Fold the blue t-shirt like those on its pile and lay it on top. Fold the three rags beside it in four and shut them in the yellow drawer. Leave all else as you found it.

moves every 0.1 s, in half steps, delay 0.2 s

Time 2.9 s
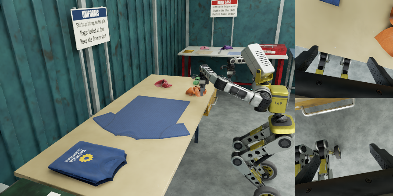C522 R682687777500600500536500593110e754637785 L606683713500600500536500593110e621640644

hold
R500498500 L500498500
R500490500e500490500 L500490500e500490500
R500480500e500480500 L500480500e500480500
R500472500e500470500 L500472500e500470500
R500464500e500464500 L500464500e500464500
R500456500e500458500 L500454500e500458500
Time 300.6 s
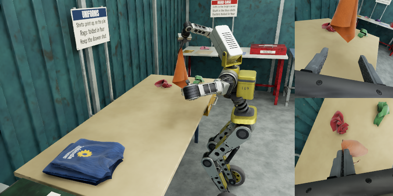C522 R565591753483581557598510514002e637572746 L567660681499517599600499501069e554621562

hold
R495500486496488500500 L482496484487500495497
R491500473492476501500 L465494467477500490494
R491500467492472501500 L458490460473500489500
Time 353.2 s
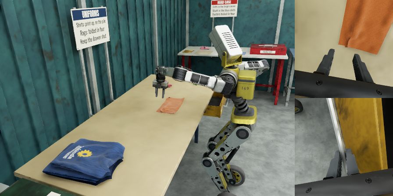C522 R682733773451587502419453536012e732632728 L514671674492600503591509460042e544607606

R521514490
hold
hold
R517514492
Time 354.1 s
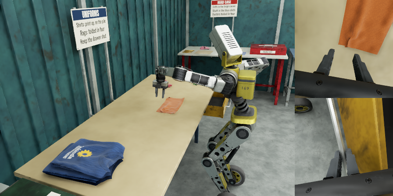C522 R687733771456590500416459537012e732629729 L514671674492600503591508460042e544607606

R527514489497500490500
R529514487497500490500
R527514489497498490500
R527514489495498490500
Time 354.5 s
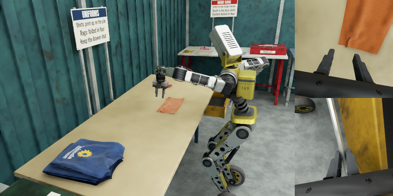C522 R689733770459591499415463538012e731627730 L514671674492600503591509460042e544607606

R527514489
R529514489497500492500
R529514489497500490500
R527514489497500490500
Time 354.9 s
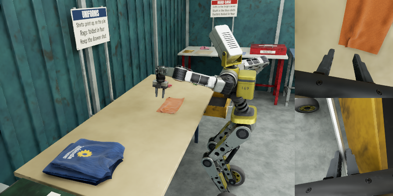C522 R692734769461592497414465538012e731626729 L514671674492600503591508460042e544607606

R527514489497500490500
R527514489
R527514489497498492500
R527512489497498492500
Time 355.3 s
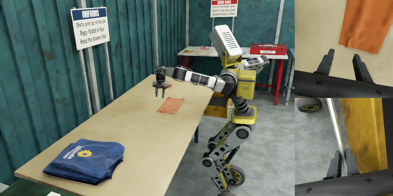C522 R694734767464593497413468538012e731625730 L514671674492600503591508460042e544607606

R527512489497500490500
R527512489
R527512489497500492500
R529512489497498492500
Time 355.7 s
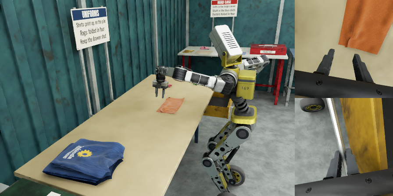C522 R697734766467594496413471539012e731624730 L514671674492600503591508460042e544607606

R527512489497498492500
R527512489497500492500
R527512489497500490500
R529512489
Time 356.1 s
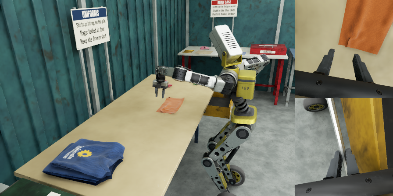C522 R699734765468595495412473539012e731623729 L514671674492600503591508460042e544607606

R527512489497500492500
R527510489497500492500
R527510489497498492500e495492511
R527510489497498492500
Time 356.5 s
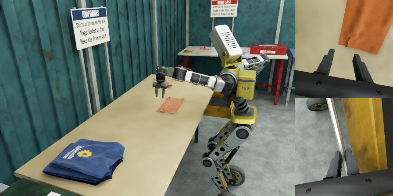C522 R702734764471595494411476539012e731622729 L514671674492600503591509460042e544607606

R527510489497500492500
R527510489497500492500
R527510489497500492500
R527510489497498492500
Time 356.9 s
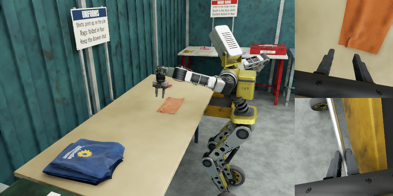C522 R704734763473596493411478539012e731620730 L514671674492600503591508460042e544607606

R527510489497498492500
R527508489497500492500
R527508489497500492500
R527508489497500492500
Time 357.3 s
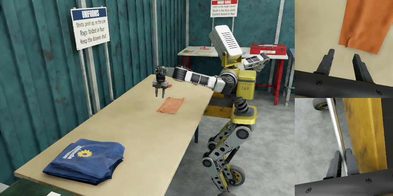C522 R707734762475597491410481539012e731620730 L514671674492600503591509460042e544607606

R527508489497500492500
R527508489497500492500
R527508489497498492500
R527508489497498492500
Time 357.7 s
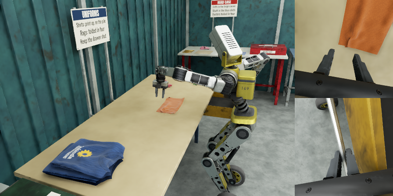C522 R709734761477597491410483540012e731619730 L514671674492600503591508460042e544607606

R527508489497500492500
R527506489497500492500
R527506489497500492500
R527506489497500492500
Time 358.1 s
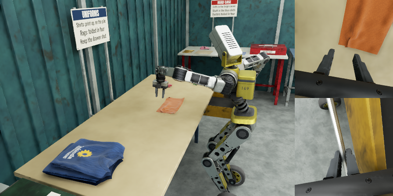C522 R711734760480597489409486540012e730618730 L514671674492600503591508460042e544607606

R527506489497500492500
R527506489497498492500
R527506489497498492500
R527506489497500492500
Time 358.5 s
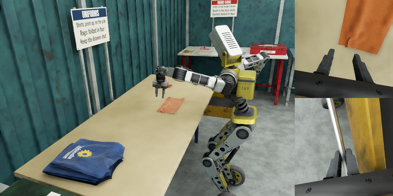C522 R714734759482598488409488540012e730618730 L514671674492600503591508460042e544607606

R527506491
R525506491499500492500
R521506492
hold
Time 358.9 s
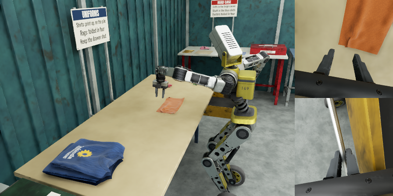C522 R716734758484598487409491540012e730617730 L514671674492600503591508460042e544607606

R516506494498498496500
hold
hold
R512506497500500496512
R510506497500500496514
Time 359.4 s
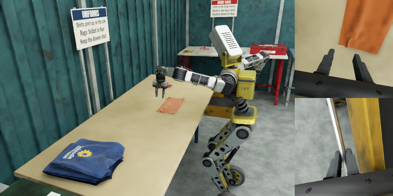C522 R717734757486598487409492540012e730617730 L514671674492600503591508460042e544607606

R508504497
R498494500
R500472500500498500500
R502454500
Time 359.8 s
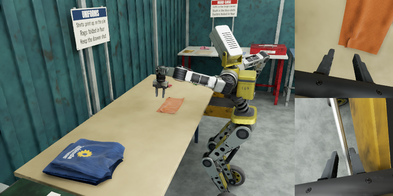C522 R719734757487598487409493540026e730616730 L514671675492600503591509460042e544607606

R502446500e494456484
R500444500500500500503
R497440508498500498500
R492434517
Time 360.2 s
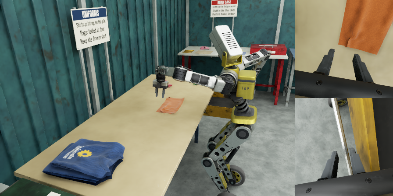C522 R719725757487598487408494540026e729607727 L514671674492600503591509460042e544607606

R488432519500500498500
R486432521500502496509e476448500
R473442533502500496500e471452515
R458456542506500497508e474464519
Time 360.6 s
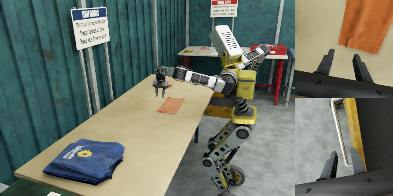C522 R717710760489598486408495540038e725597725 L514671674492600503591509460042e544607606

R452462547508500497500
R453460549510500497508
R453460549510500497500
R453460549508502497508
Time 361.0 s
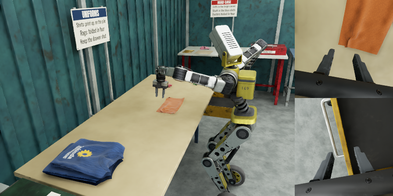C522 R708700769492599490408497540054e720590729 L514671674492600503591509460042e544607606

R452462547508502497500
R452462547510500497508e474478519
R452460547510500497500
R454462545508500497500
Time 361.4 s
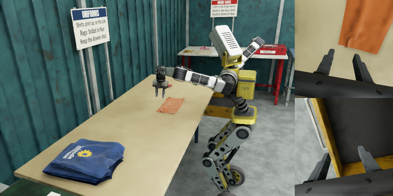C522 R698691780495600497409496540070e715585732 L514671674492600503591509460042e544607606

R471476529
hold
hold
hold
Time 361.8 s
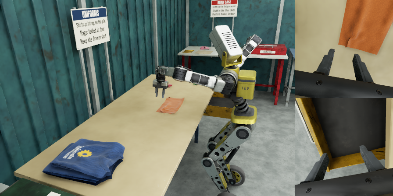C522 R690685787497600501408497540070e712583735 L514671674492600503591509460042e544607606

R463496496490506505497 L501500488504500498500
R427490491481510510495 L503498474508500497503
R410488489477512512500e484510538 L503498468512502495500
R410488487477512514500e484512538 L503498470512502495500
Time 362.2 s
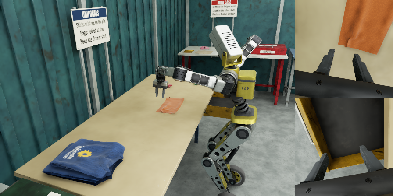C522 R685684787494600497410496543065e711585738 L514671673493600505591508460042e544607602

R408488487477512514500e486516538 L503500470510502495500
R410488489477512514496e488522537 L505500469510500495500
R410488489477512514500e486524540 L505498469512500495500
R410486489477512514500 L503498470512502495504
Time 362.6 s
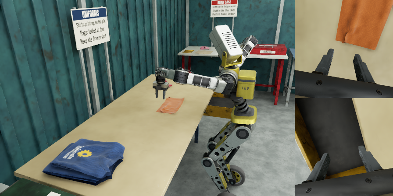C522 R666681784483597481414495551061e707588746 L515671666497599513591509459045e545609591

R410486489477512514500 L503498470510502495500
R410488489477512512495 L503500468510500495500
R408486489477512512500 L503498468512500495500
R410486487479514512500e490548537 L503498470512502495504
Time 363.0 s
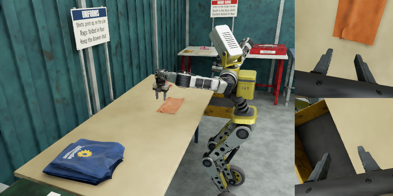C522 R646679782471590467420496560056e704594755 L515670659500598521591509460049e546611581

R419488474484518506500 L506500475510502497500
R427492457491520495500 L506502479508500497503
R431494449493522489500 L506502479508500495500
R430494447493524489500 L504502480508500495500
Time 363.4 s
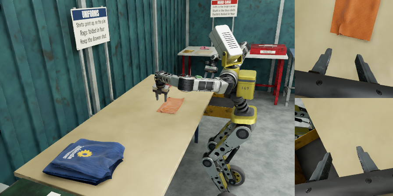C522 R628676778462583459428501569056e701601761 L516670653503596529591509460056e549614573

R431494449493524491500 L506502479508502497500
R430494447493524491500e466500519 L506502479508502497505
R430494447493524489500e458500522 L506502479508500497500
R430494447491524489500e454504525 L504502480508500495503
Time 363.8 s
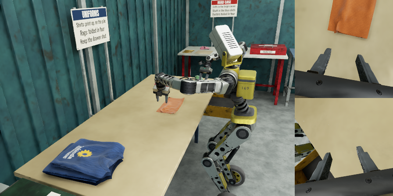C522 R613675766463584461441510580056e695601765 L518670649506594534591509460061e552617567

R431492449491524491500e448502523 L506502479508502495500
R431492451493524491500e438488518 L506500479508500497503
R431492449493524489500e423468510 L506502479508500497500
R431492449493522489500e414454501 L504502480508502495503
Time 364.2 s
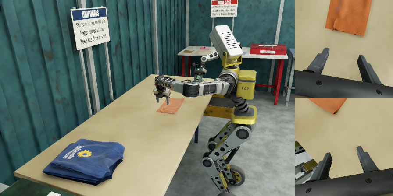C522 R598673755463585463457520588056e683600770 L519671644509591540591509460067e555619562

R431492449493522491500e408450489 L504502481508502495500
R433492452493522491500e416462488 L504502481508500497500
R459496468495514494500 L505500487
R485498489
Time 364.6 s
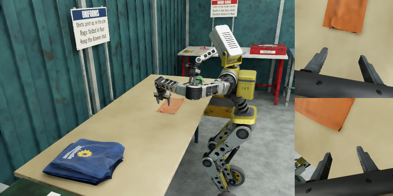C522 R583672744465587465474527593056e664591769 L520671640511589545591509460070e558621557

hold
hold
hold
hold
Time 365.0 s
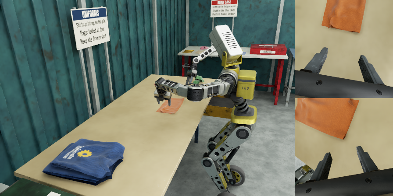C522 R579672741464587465478529593056e662590769 L520671639512588546591509460070e558621557

hold
R500498504498502500500
R501496510498506502500
R502494516498508504500
R502492520498510504500
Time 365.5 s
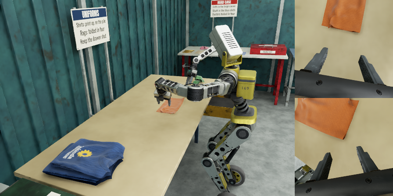C522 R579671742464586465479529593056e663591769 L520671639512588546591509460070e558621557

R503490526499512506500
R503488530499516508500
R505488532495518509500
R503486534493520509500
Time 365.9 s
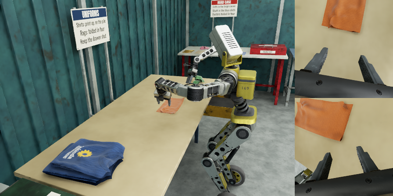C522 R580669747457584467486530594056e669592769 L520671639512588546591509460070e558621557

R504488536493520511500
R505488534491522513500
R505488530487522513500e549540505
R501490526485522514500e545548508
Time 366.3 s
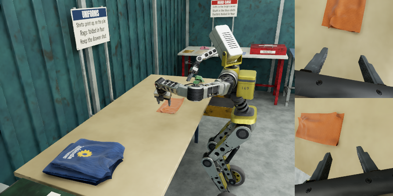C522 R581667754446579470497534594056e679597770 L520671639512588546591509460070e558621557

R498494520483520516500e541554508
R495496515481520516500e535554507
R491498507479518512500e527558507
R486502499475514511500e517570510
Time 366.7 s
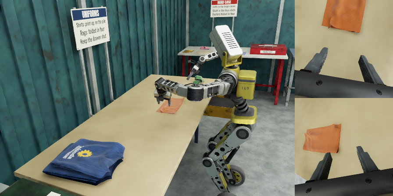C522 R581665759433568471508545589056e688608772 L520671639512588546591509460070e558621557

R483508490473510507500e507574511
R478512480472506503500e493580515
R473516471472500499500
R468518459471496493500
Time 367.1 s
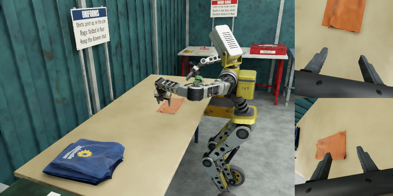C522 R578666758426558466512562578056e689624774 L520671639512588546591509460070e558621557

R465524449473492487500e447574513 L500502500
R460522440478488484500e435558513
R459518432484484481500e421550510
R461516428488482477500e414540507
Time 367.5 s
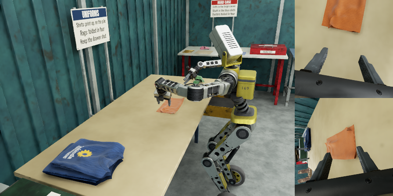C522 R570670749431554451514576564056e678640777 L520671639512588546591509460070e558621557

R460512426494480477500e406526503
R462508425502480476500e397512498
R467506429510480475500e399500494
R471504435516482476500e401486490
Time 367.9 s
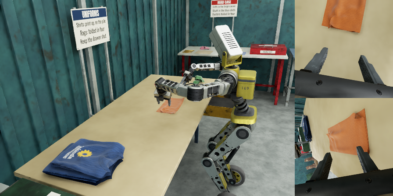C522 R562673733449560439518578560056e658646778 L520671639511588546591509460070e558621557

R474502442520484478500e408474487
R477500452524488478500e414468482
R480498462528490481500e419462478
R483496472530492483500e429456477
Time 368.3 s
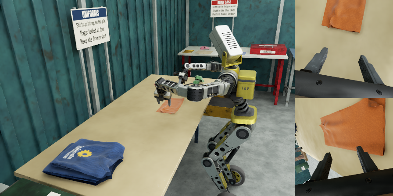C522 R555674719469575442523565572056e637641775 L520671639512588546591509460070e558621557

R484494479533496487500e435448474
R485492487533498489500e445454473
R487488493531500491500e453454473 Le500496500
R490488497529502493500e463456476
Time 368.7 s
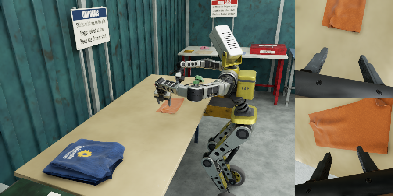C522 R551673713481590460526544586056e623631769 L520671639512588546591509460070e558621557

R488488501528502495500e467460475
R490488503524502496500e472466477
R492488505518504498500e480472482
R494490505514504499500e486476485
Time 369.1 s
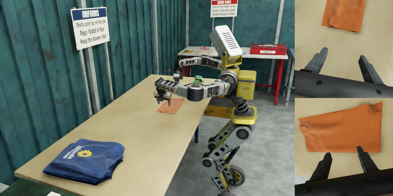C522 R549671713486597480529523593056e615623764 L520671639512588546591509460070e558621557

R496494502510502499500
R498496500506500499500
hold
hold
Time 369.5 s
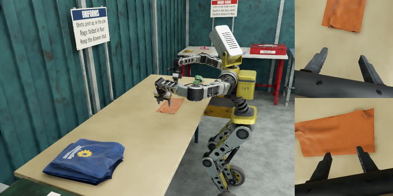C522 R548669714487599490531514594056e613619762 L520671639512588546591509460070e558621557

R498504496
R488528481504504496500
R480554464507506491500
R475564454509508489500
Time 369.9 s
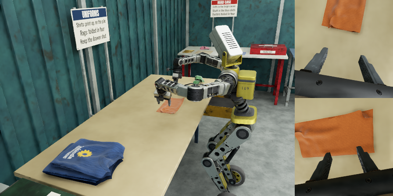C522 R547669713487599491531513594056e611620760 L520671639512588546591509460070e558621557

R475566454507508487500
R473564454507508487500
R476562458507508489500
R487538473
